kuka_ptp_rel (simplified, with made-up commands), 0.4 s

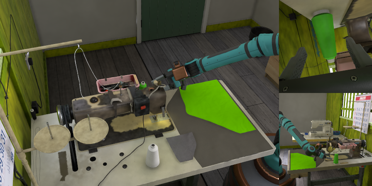R joints -7 6 122 100 41 -123, 752 231 83, 58 73 -37, -78 62 0, 74. Camera 111 1227 1077, 45 -60 -66, -80 -60 -1

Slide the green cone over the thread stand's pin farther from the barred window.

PTP_REL {A1 -2.96, A2 3.79, A3 -2.88, A4 8.56, A5 0.83, A6 -6.14}
